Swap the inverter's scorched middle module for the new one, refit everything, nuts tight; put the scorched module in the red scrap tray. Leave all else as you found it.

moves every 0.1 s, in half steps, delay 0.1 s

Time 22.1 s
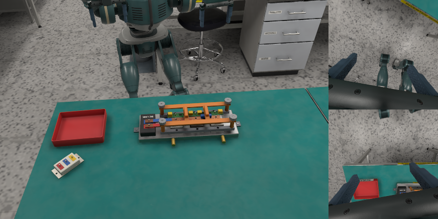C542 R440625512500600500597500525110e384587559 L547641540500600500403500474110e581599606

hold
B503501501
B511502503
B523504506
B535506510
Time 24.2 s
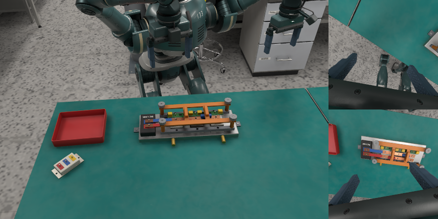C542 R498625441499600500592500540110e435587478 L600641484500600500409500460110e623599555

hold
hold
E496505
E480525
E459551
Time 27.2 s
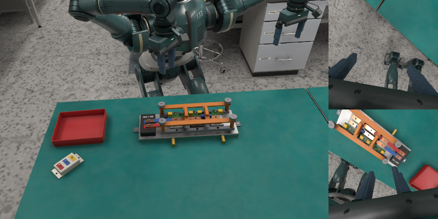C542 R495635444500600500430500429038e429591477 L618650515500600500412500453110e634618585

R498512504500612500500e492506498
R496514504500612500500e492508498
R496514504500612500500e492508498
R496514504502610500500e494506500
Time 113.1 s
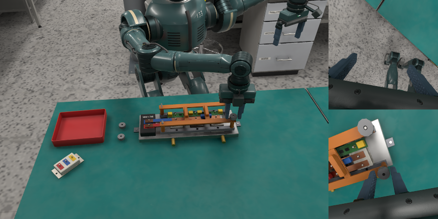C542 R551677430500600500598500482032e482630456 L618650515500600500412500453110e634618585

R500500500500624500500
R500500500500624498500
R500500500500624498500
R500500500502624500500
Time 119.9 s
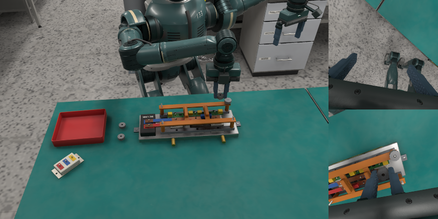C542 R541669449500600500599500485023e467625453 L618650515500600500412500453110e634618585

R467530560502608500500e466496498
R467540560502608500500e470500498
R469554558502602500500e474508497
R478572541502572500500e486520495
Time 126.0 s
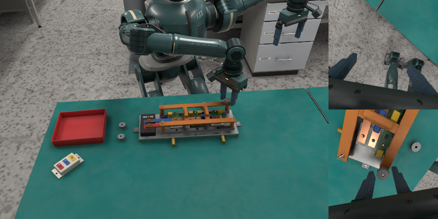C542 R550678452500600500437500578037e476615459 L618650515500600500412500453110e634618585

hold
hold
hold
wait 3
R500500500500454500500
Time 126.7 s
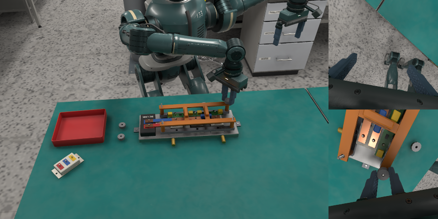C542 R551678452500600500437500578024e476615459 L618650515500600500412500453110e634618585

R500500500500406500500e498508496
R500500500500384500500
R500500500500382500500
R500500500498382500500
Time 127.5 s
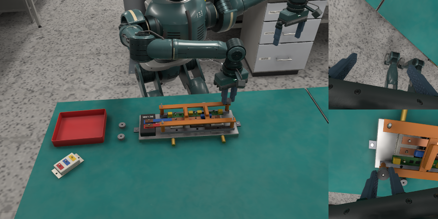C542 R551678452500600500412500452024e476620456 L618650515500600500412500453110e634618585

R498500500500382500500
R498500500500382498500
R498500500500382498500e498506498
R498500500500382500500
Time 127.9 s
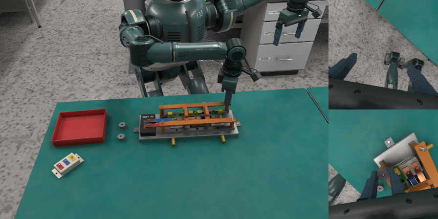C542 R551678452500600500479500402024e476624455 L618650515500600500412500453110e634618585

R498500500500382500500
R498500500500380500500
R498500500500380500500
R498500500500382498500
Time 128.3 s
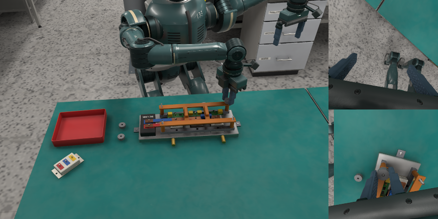C542 R551678452500600500551501414024e476626455 L618650515500600500412500453110e634618585

R498500500500382498500
R498500500500380498500
R498500500500380498500
R498500500500382498500
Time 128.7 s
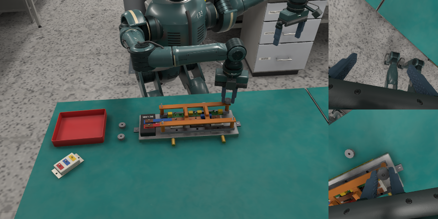C542 R551678452499600500600501492024e476628455 L618650515500600500412500453110e634618585

R498500500500382498500e498504498
R500500500500382498500
R500500500500388498500
R500500500500428498500
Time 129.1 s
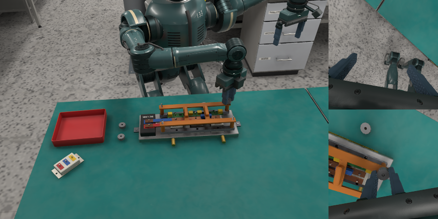C542 R551678452499600500571501570024e476630454 L618650515500600500412500453110e634618585

R498500500500472498500
hold
hold
R500500500502548500510
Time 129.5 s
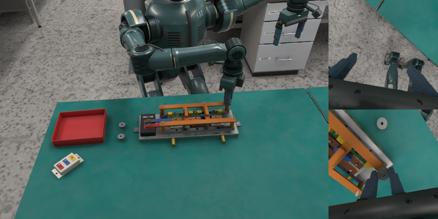C542 R551678452500600499545501589024e476631454 L618650515500600500412500453110e634618585

R500500500502596500507
R500500500500618500500
R500500500500618500500
R500500500500620500500e496486502
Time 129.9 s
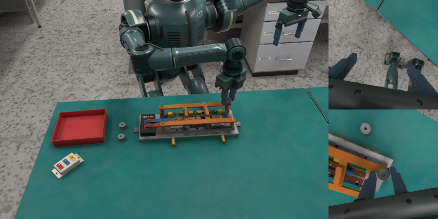C542 R550678452499600500585501553031e476630454 L618650515500600500412500453110e634618585

R500500500500618500500
R500498500500618500500
R500500500500618500500
R500500500500620500500
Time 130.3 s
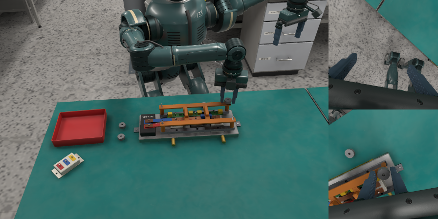C542 R550678452499600500596501471031e476627455 L618650515500600500412500453110e634618585

R500500500500620500500
R500500500500618500500
R500500500500618500500
R500500500500618500500e500484504
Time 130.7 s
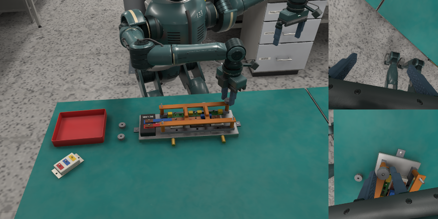C542 R550678452500600500540500409031e476626455 L618650515500600500412500453110e634618585

R500500500500620500500
R502500500500620500500
R500500502500620500500
R500500500500620500500
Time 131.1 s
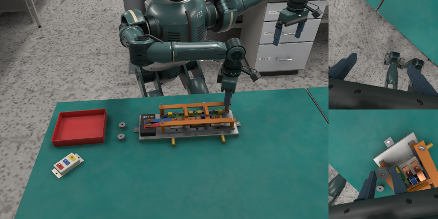C542 R550678452500600500458500409031e475623456 L618650515500600500412500453110e634618585

R500500500500618500500
R500500500500618500500e502476508
R500498500500618500500
R500498500500618500500
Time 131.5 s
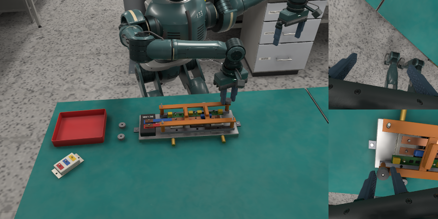C542 R550678452500600500404500473031e476619457 L618650515500600500412500453110e634618585

R500500500502604500489
R500500500500524500500
R500500500500436500500
R500500500500388500500
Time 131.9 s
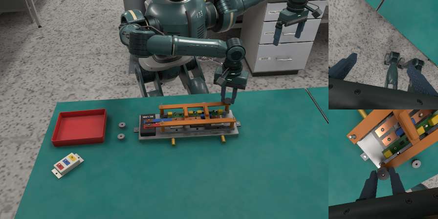C542 R551678452500600500405500532025e476617458 L618650515500600500412500453110e634618585

R500500500500380500500
R498500500500378500493
R498500500500378500504
R498500500500380500500
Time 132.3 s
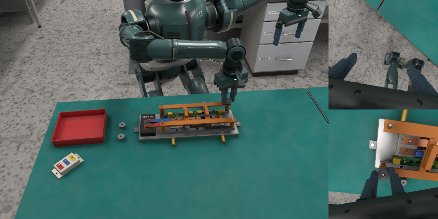C542 R551678452500600500413500451025e476621456 L618650515500600500412500453110e634618585

R498500500500380500500
R498500500500378500500e500508498
R498500500500378500500
R498500500500380500500
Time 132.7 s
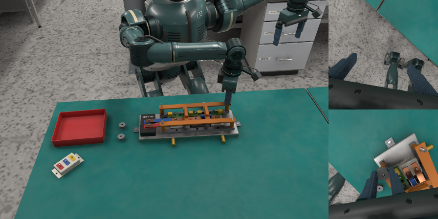C542 R551678452500600500481500402025e476624455 L618650515500600500412500453110e634618585

R498500500500380500500
R498500500500380498500
R498498500500378498500
R498498500500378500500
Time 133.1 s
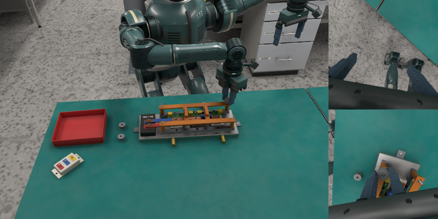C542 R551678452500600500563501422025e476626455 L618650515500600500412500453110e634618585

R498498500498378500500
R498498500498380500500e498506498
R498498500500380500500
R498498500500378498500
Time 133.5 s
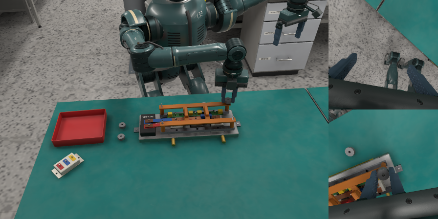C542 R551678452499600500600501498025e476629454 L618650515500600500412500453110e634618585

R498498500500378498500
R498498500500380498500
R500498500500388498500
R500498500500428500500
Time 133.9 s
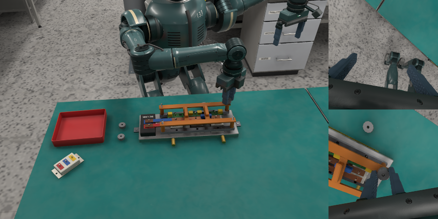C542 R551678452499600500566501575025e476631454 L618650515500600500412500453110e634618585

R500498500500472500500
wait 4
R498498500
hold
hold
R498498500500548500510e498488502
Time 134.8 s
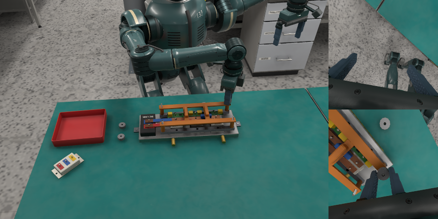C542 R551678452499600500539500592025e476631454 L618650515500600500412500453110e634618585

R498498500500596500507
R500498500500620500500
R502500500500620500500
R500500500500620500500
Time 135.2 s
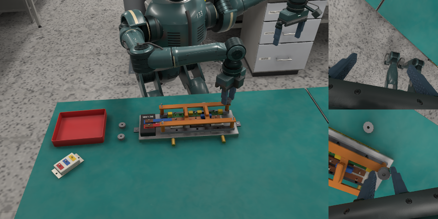C542 R550677452499600500581501558032e476629454 L618650515500600500412500453110e634618585

R500500500500620500500
R500500500500620498500
R500500500500622498500
R500500500500620500500
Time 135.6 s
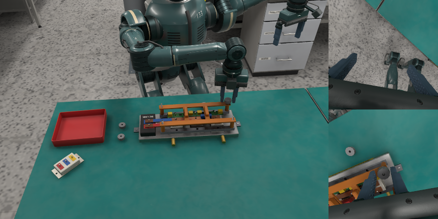C542 R550677452499600500599501487032e476628455 L618650515500600500412500453110e634618585

R500500500502620500500e500482504
R500500502500620500500
R500500500500620500500
R500500500500622500500
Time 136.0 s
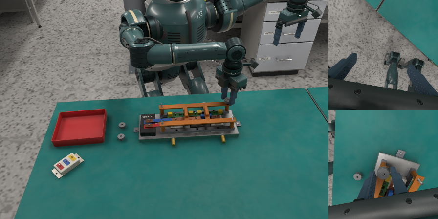C542 R550677452500600500544500410032e475625455 L618650515500600500412500453110e634618585

R500500500500622500500
R500500500500620500500
R500500500500620500500
R500500500500620500500
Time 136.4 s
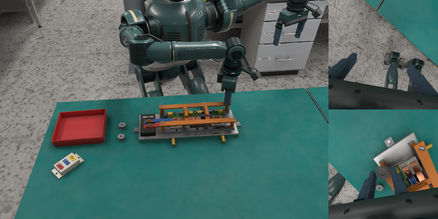C542 R550677452500600500460500408032e475622456 L618650515500600500412500453110e634618585

R500500500500620500500
R500500500500620500500
R500500500500622500500
R500500500500622500500e502478508
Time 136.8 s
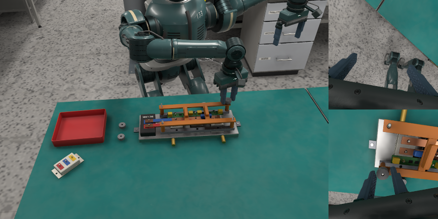C542 R550677452500600500404500471032e476620457 L618650515500600500412500453110e634618585

R500500500500604500488
R500498500500524500500
R500500500500436500500
R498498500500388500500
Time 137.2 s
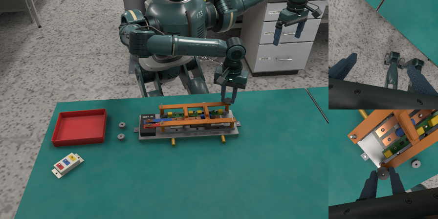C542 R551677452500600499405500531025e476617458 L618650515500600500412500453110e634618585

R498498500500378500500
R498498502500378500493
R498498502500378500504
R498498502500378500500
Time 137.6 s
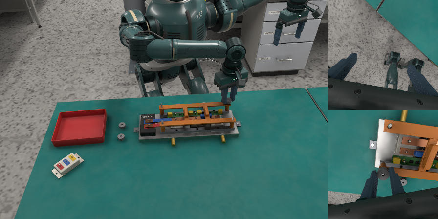C542 R551677452500600500412500452025e475621456 L618650515500600500412500453110e634618585

R498498500500378500500e500512496
R498498500500378500500
R498498500500378500500
R498498500500378500500
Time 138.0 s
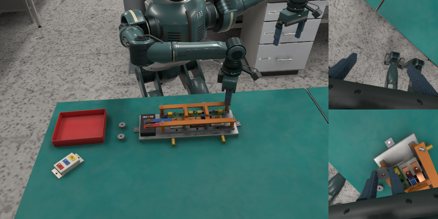C542 R551677452500600500480500402025e476624455 L618650515500600500412500453110e634618585

R498498500500378500500
R498498500500378500500
R498498500500376500500e498502500
R498498500498378500500
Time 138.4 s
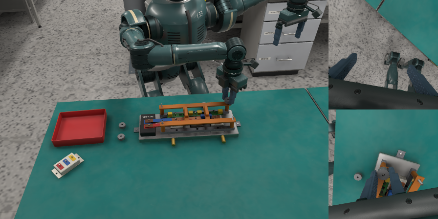C542 R551677452500600500563501422025e476627455 L618650515500600500412500453110e634618585

R498498500500378500500
R498498500500378498500
R498498500500378498500
R498498500500378498500
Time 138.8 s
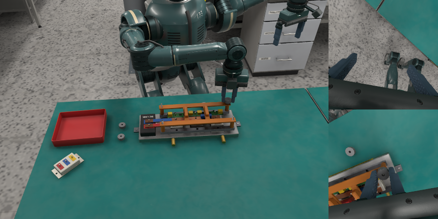C542 R551677452499600500600501498025e476628455 L618650515500600500412500453110e634618585

R498498500500380498500
R498498500500380498500
R498498500500388500500
R498498500500426500500
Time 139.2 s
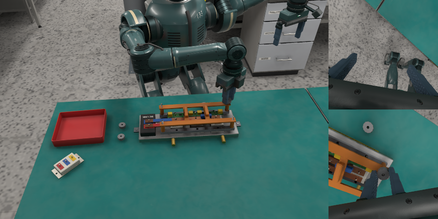C542 R550677452499600500566501575025e476630454 L618650515500600500412500453110e634618585

hold
hold
R498498500500500500500
hold
R498498500500508500510
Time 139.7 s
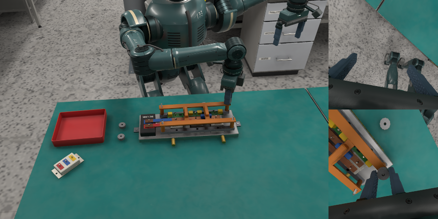C542 R550677452499600500538501592025e476631454 L618650515500600500412500453110e634618585

R500498500500550500507
R500500500500594500500
R500500500500616500500e498488502
R500500500500620500500
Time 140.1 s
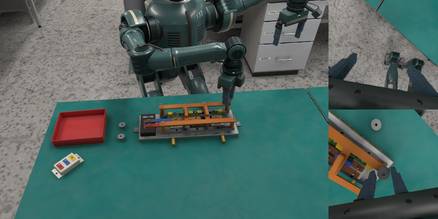C542 R550677452499600500567501575032e476630454 L618650515500600500412500453110e634618585

R500500500500620498500
R500500500502620500500
R500500500502622500500
R502500500500622500500
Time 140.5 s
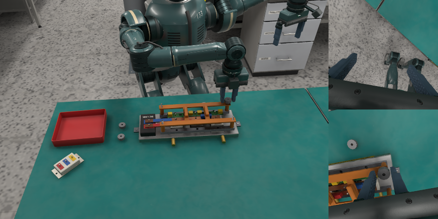C542 R550677452500600500600500498032e476628454 L618650515500600500412500453110e634618585

R500500500500622500500
R500500500500620500500e498480504
R500500500500620500500
R500500500500620500500
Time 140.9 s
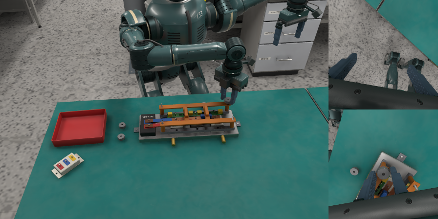C542 R550677452500600500562500422032e476626455 L618650515500600500412500453110e634618585

R500500500500620500500
R500500500500622500500
R500500502500622500500
R500500500500620500500
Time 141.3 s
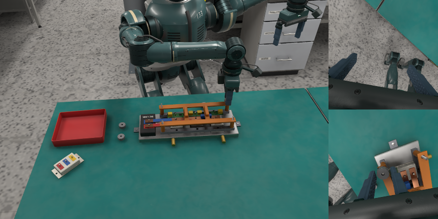C542 R550677452500600500480500402032e475623456 L618650515500600500412500453110e634618585

R500498500500620500500
R500500500500622500500
R500500500500620500500
R500500500500620500500
